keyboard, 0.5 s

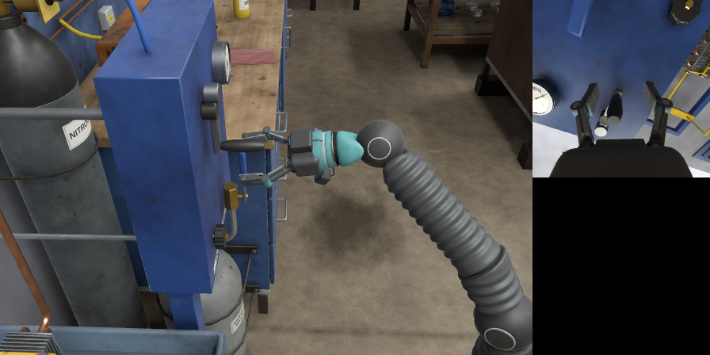R -48 502 702, -96 22 16, -5 43 -90, 71. Camera 1711, -2 61 79, 100 3 0

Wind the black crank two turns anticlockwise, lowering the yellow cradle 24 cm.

> r27
